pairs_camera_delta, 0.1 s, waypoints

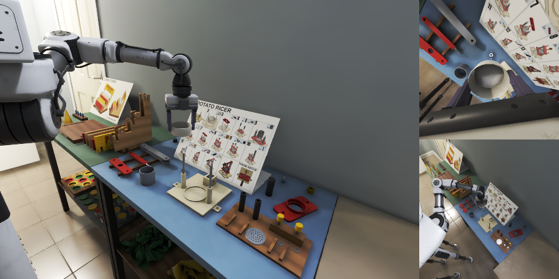R -107 -47 743, -6 92 39, 94 -7 33, 78. Base. Camera 456, 6 -92 -38

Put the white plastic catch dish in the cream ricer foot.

position x=+31 y=+15 z=-69 rotation rx=-0.3 ry=-0.6 rz=-0.3 grip=-2 | base forward=+0 left=+0 turn_left=+0.0
